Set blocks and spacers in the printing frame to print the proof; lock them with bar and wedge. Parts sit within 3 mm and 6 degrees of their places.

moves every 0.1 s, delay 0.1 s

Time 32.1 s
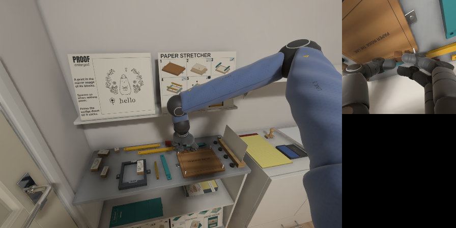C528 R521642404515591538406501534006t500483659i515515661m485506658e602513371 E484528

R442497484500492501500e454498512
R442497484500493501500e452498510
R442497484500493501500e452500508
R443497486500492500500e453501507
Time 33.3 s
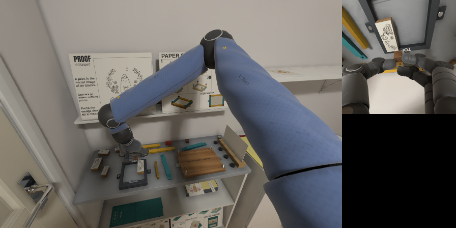C528 R453644391503591541400501504006t500483659i515515661m485506658e539508376 E484528

R500507499
hold
hold
hold
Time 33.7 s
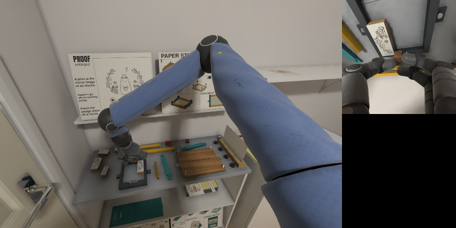C528 R451648391502591541400500504006t500483659i515515661m485506658e537511377 E484528

R499499499
hold
R500500499501499501500
R501501498502499502500
R501502498502500502500
R500503499
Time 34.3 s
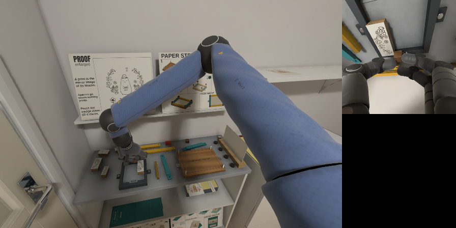C528 R452648391500591542400499503006t500483659i515515661m485506658e539511377 E484528

R499504499
R499505499
R499505499
R499504499
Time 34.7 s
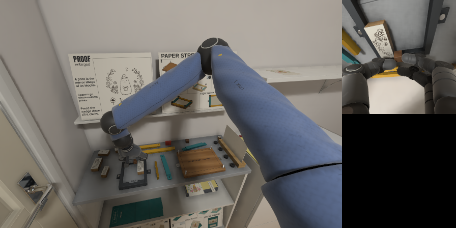C528 R452650391499590543400498503006t500483659i515515661m485506658e538513378 E484528

R500504499
R502503500
R502502501
R501501500
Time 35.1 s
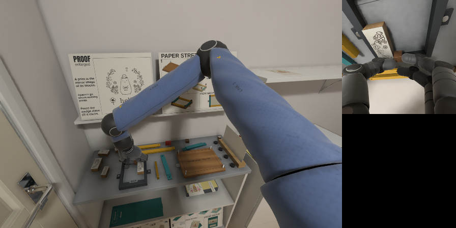C528 R452653392499590543400498503006t500483659i515515661m485506658e538514378 E484528

hold
R499499499501500500500
hold
hold
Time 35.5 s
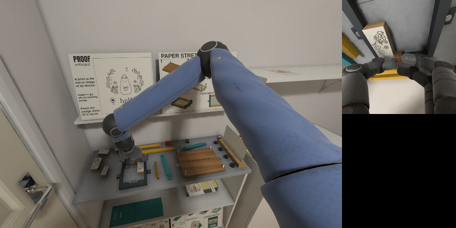C528 R452653392499590543400498503006t500483659i515515661m485506658e538515378 E484528

hold
Rt500503499i500496498
Rt500500501i500499500
R499498499t500498500i500502500m500502500
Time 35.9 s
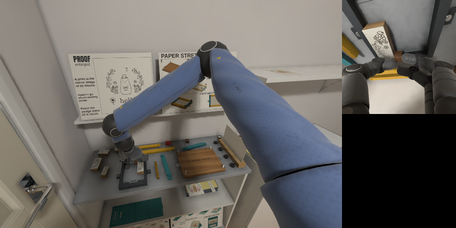C528 R452653392499590544400498503006t500483659i515515661m485506658e538515378 E484528

Rt500497500i500503500m500503500
Rt500496499i500505500m500505500
R500499499t500495499i500506499m500511501
Rt500497500i500504499m500511502
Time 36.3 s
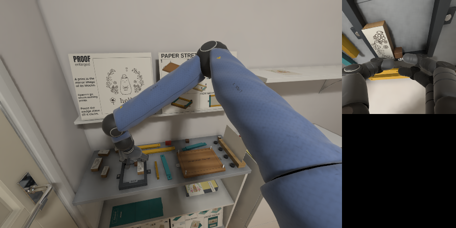C528 R452653392499590544400498503013t500479659i515518661m485510658e538515378 E484528

Rt500499500i500502499
hold
Rm500502501
hold
R500499498
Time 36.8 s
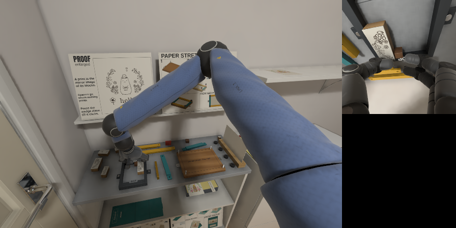C528 R452653392499590544400498503021t500477659i515521660m485520660e538515378 E484528

hold
hold
hold
R500492498t500492500i500508500m500509500
R502484498t500485503i500516505m500517505e506490497
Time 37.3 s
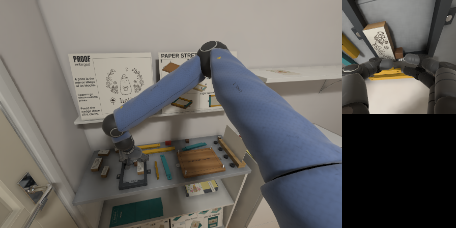C528 R452653392499590544400498503021t500477659i515521660m485520660e538515378 E484528

R511478501t500483510i500523517m500524517e517485497
R523478506501499500500t500474518i500526517m500527517e530487498
R537482514502498499500t500473514i500521510m500521510e543489499
R548490519502498499500t500472507i500523503m500522503e552496500
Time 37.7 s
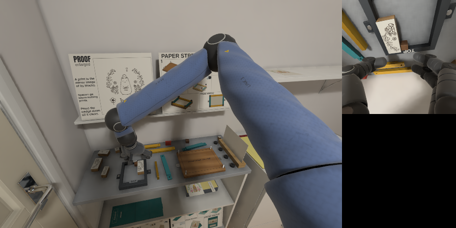C528 R458645393499590545400497503066t500457669i515546675m485546675e546509377 E484528

R552493522502498499500t500474501i500524500m500523500e557499499
R553496522502498499500t500475500i500530500m500530500e558501497
R552496522502498499500t500483501i500519501m500519501e558503495
R551496523502498499500t500489501i500510501m500510501e558505493
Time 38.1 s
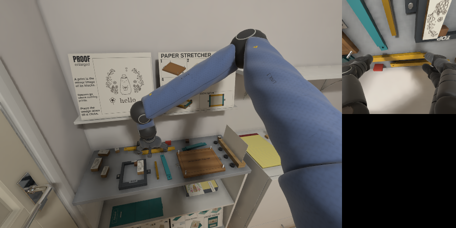C528 R479642402498588547400498499132t500421677i515576678m485575678e569506376 E484528

R552496523503498498500t500494500i500506500m500506500e559507491
R553497522t500495498e559510489
R553496522502499499500t500498499e559508485
R552496523503498499500e558510483
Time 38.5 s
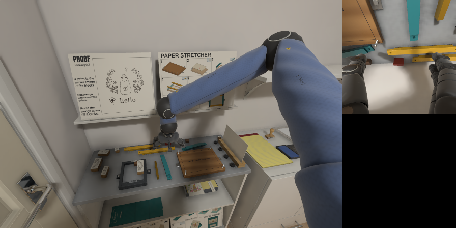C528 R501642413498587549400500496152t500409678i515590678m485590678e594508372 E484528

R552496522503498499500e557514481
R553496522503498499500e557514478
R552496522503498499500e555515476
R552496522503498499500e553516474
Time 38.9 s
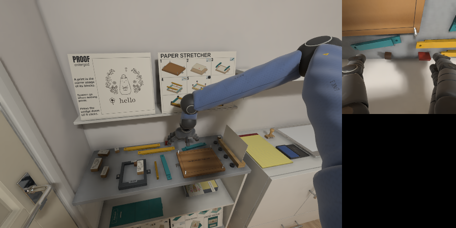C528 R524641423497585552400501493152t500408677i515591678m485590678e619512364 E484528

R553497522503498498500e550517473
R552496523e548522473
R550498523503499499500e550537473
R547502522503498499500e549550474
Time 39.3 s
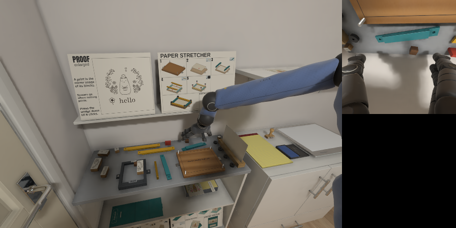C528 R546640434497584555401503490152t500408677i515591678m485590678e640519352 E484528

R538507518e538551480
R526511515502500499500e522535488
R512513510e509520496
R502510505e502509500
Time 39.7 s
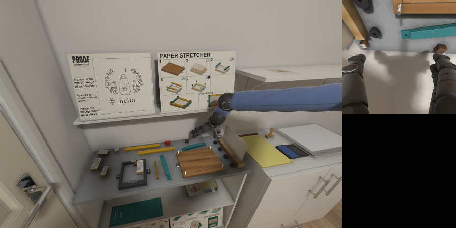C528 R562643443497582557401505488152t500408677i515591678m485590678e655536344 E484528

R499505501e501504500
R499500500e502504499
Re502504499
hold
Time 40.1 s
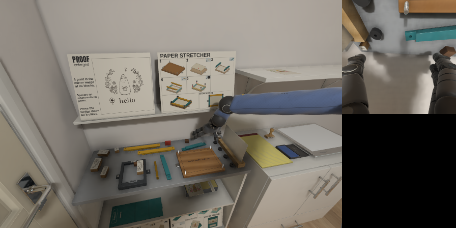C528 R564646444497582558401505488152t500408677i515591678m485590678e655539344 E484528

hold
hold
R498498499
hold
R498498499
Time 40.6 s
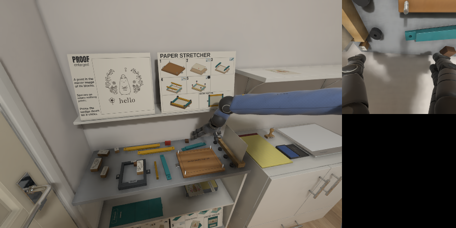C528 R563646444497582558401505488152t500408677i515591678m485590678e655539345 E484528

hold
hold
hold
R503501502
R507504505
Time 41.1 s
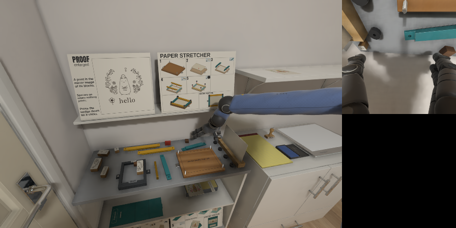C528 R563646444497582558401505488152t500408677i515591678m485590678e655539345 E484528

R509507506
R508508506
R507508505e506514496
R505506503e506518497
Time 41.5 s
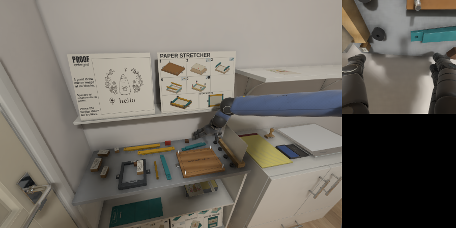C528 R567650447498582557401505488152t500408677i515591678m485590678e656541344 E484528

R503505500e504512498
R500503500
hold
R499499499
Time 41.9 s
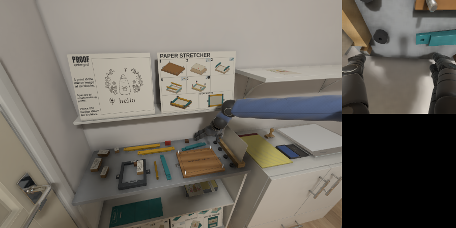C528 R568653449497582558401505488152t500408677i515591678m485590678e657545344 E484528

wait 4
R500498499
hold
hold
hold
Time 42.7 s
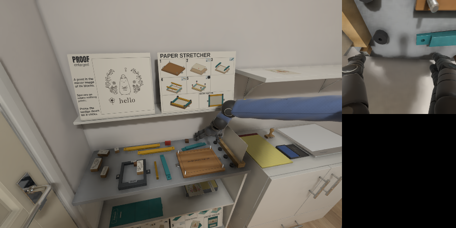C528 R568653449497582558401505488152t500408677i515591678m485590678e657545344 E484528

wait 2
R500499499
hold
R499499498
R499499498
R499500499
hold
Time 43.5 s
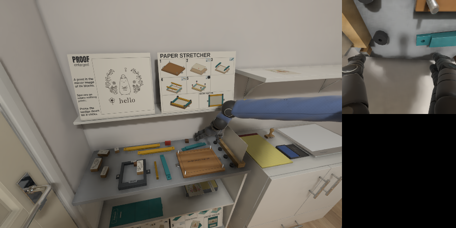C528 R568653448497582558401505488152t500408677i515591678m485590678e657545344 E484528

hold
R499500499
R499500499500499501500
R499498499500500500500
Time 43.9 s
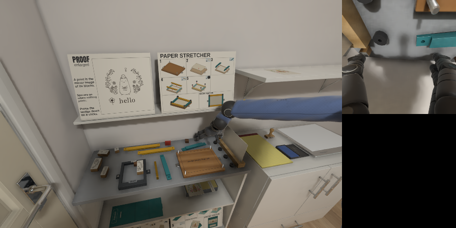C528 R568654449498582558401505488152t500408677i515591678m485590678e657546344 E484528

R500498499500500500500t500501500
hold
hold
hold
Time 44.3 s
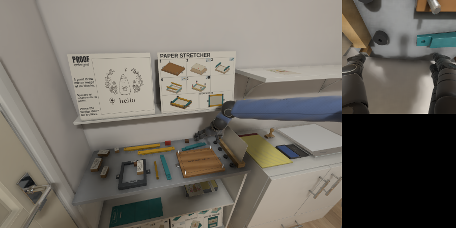C528 R568654449498582558401506488152t500408676i515591678m485590678e657546344 E484528

hold
R498499498500500501500
hold
hold
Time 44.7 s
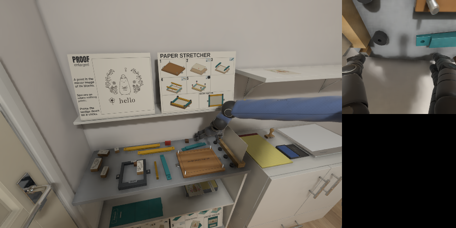C528 R568654448497582558401505488152t500408676i515591678m485590678e657546344 E484528

R498498499500500501500
R497498499500500502500
R495497498499500502500
R494497497499500503500
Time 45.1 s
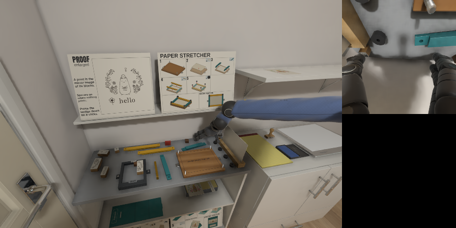C528 R568653448496582558401504488152t500407676i515591678m485590678e658546344 E484528

R492496497499500504500t500502501
R491495497499500504500
R490495497499500504500
R489495497499500505500
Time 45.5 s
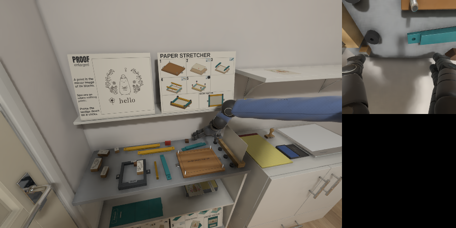C528 R564652448493582556401499488152t500408676i515591678m485590678e658546343 E484528

R489495496499500506500t500501501
R488496496
R486497496499500503500
R485497496
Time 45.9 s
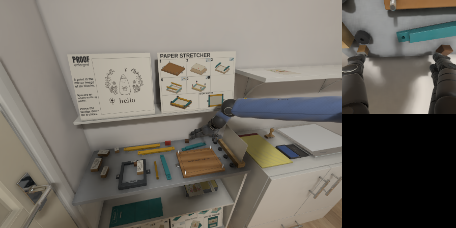C528 R559651446488582555401494488152t500407677i515591678m485590678e658546343 E484528

R485498495e495499505
R485499495t500503501e494499506
R485500495e494500506
R486501496e495501505
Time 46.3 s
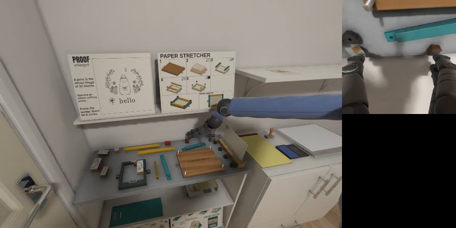C528 R553650445488583555401493488152t500407676i515591678m485590678e655545346 E484528

R486500496t500502501e495501505
R487497496t500500499e495501505
R487497496t500499500e494498505
R488498496t500498499
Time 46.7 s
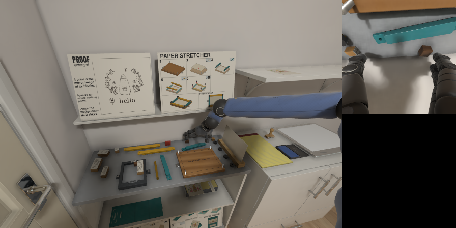C528 R548651443487583555401492488152t500410677i515591678m485590678e652545349 E484528

R489498496
R490498497
R491498497
R493498497
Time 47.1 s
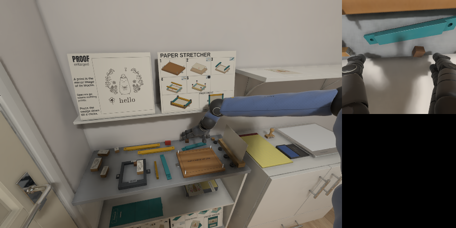C528 R543650442487583555401492488152t500408677i515591678m485590678e649543352 E484528

R494498498
R496498498
R497498499
hold
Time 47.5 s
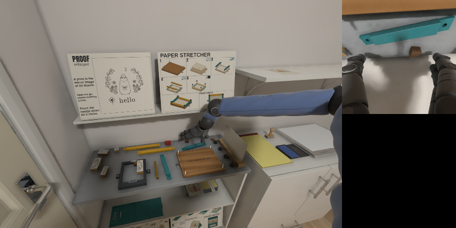C528 R542650442487583555401492488152t500408677i515591678m485590678e647543353 E484528

R499498499
R500496498
R500492499
R500489499
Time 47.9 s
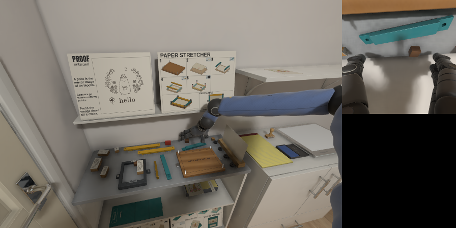C528 R542649442487583555401492488152t500408677i515591678m485590678e647543353 E484528

R499489499
R499492498
hold
hold
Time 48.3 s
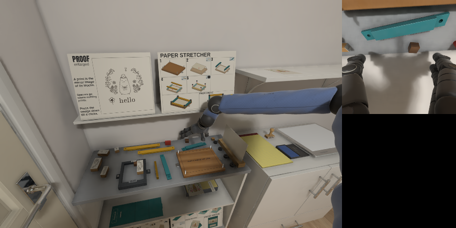C528 R542646442487583555401492488152t500408677i515591678m485590678e648542352 E484528

hold
hold
hold
R500498499
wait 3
R504499500
R510499501500500501500
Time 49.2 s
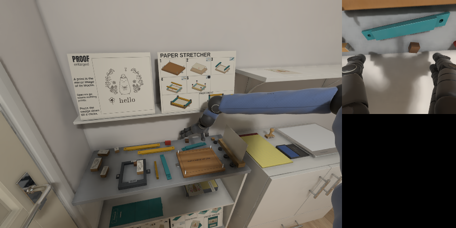C528 R542646442487583555401492488152t500408677i515591678m485590678e648542352 E484528

R516498503500499502500e517506486
R521497504500500502500e518504484
R522498504500500502500e517504484
R521500503500500502500
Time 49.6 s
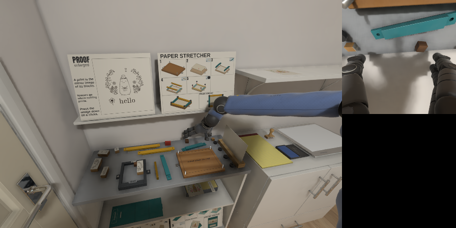C528 R548647443485582555401490488152t500408677i515591678m485590678e653544348 E484528

R518500503500500502500
R515501502
R509503501500500501500
R505505500
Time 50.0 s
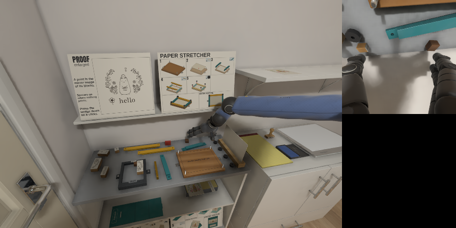C528 R556647445483582554402487488152t500408677i515591678m485590678e659546342 E484528

R502505499
R500503499
R499501499
hold
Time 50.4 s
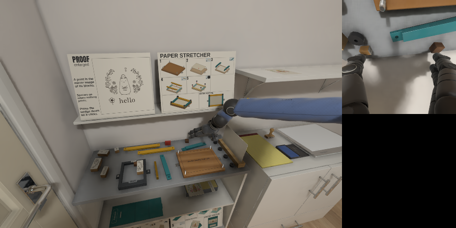C528 R558650445482582554402486488152t500408677i515591678m485590678e660547341 E484528

hold
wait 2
R499499499
hold
R500499499
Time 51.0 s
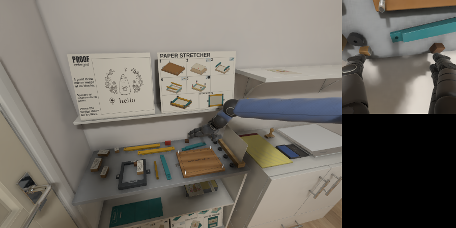C528 R557650446482582554402487488152t500408676i515591678m485590678e660547341 E484528

R500499499
R499500499
hold
hold
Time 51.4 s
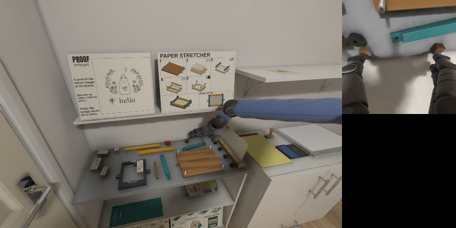C528 R557651446482582554402487488152t500408676i515591678m485590678e660547342 E484528

hold
R500498499
hold
hold
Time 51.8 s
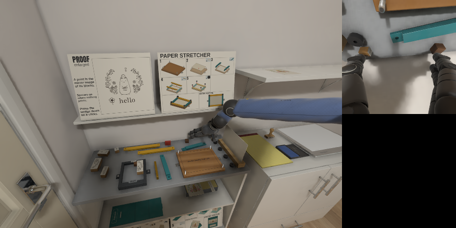C528 R558651446483582554402487488152t500408676i515591678m485590678e660547342 E484528

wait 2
R499499499
Rt500501501
R498499498
R497499498
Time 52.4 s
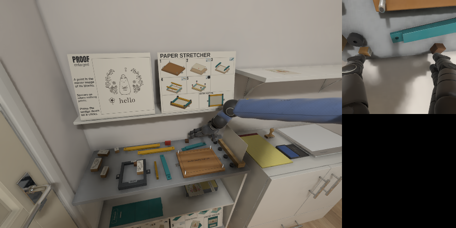C528 R558651446482582554402487488152t500408676i515591678m485590678e660547342 E484528

R495499498t500501500
R494499498
R492499498
R490499497
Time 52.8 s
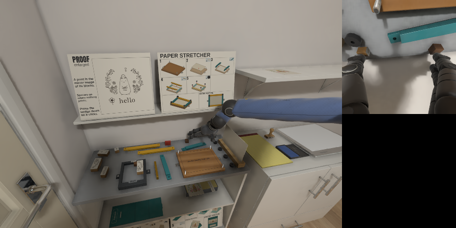C528 R556651445483582554402487488152t500408676i515591678m485590678e659547343 E484528

R488499497
R487498497
R486498496t500502501
R485499496
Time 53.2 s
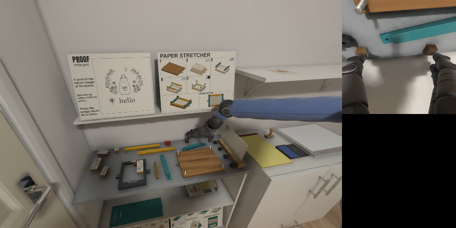C528 R552651444483582554402487488152t500407676i515591678m485590678e656547345 E484528

R485499496t500502501
R485499496
R486499496e492497507
R487499497
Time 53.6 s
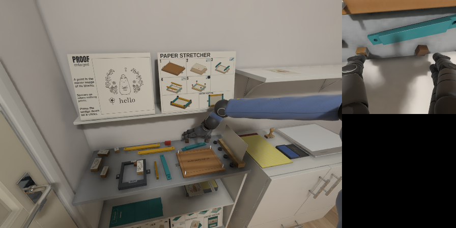C528 R546651443483582554402487488152t500408677i515591678m485590678e653547349 E484528

R488498497
R489498497
R491499497t500502501
R493499498
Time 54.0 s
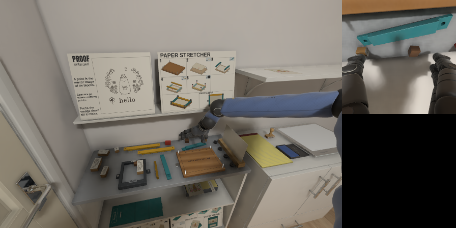C528 R541650442483582554402487488152t500408677i515591678m485590678e649544351 E484528

R495499498
R496499499
hold
hold
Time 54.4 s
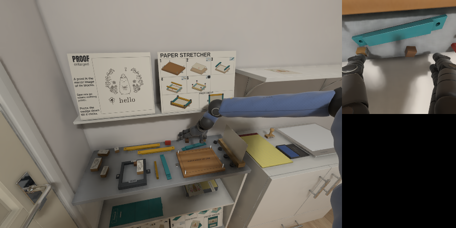C528 R539650442483582554402487488152t500408677i515591678m485590678e648544353 E484528

hold
R499497499
R499496499t500502500
R502496499
R505497500
